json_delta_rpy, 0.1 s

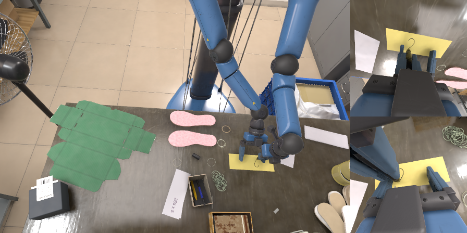R 584 132 19, 75 -3 -66, -4 -100 0, 94. L 589 163 73, -11 0 -99, -5 -100 1, 16. Base. Camera 882 -271 973, -47 4 -88, -1 100 5

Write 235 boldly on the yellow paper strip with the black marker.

{"left": {"position": {"x": -1.5, "y": 1.5, "z": 0.0}, "grip": 0.00}}
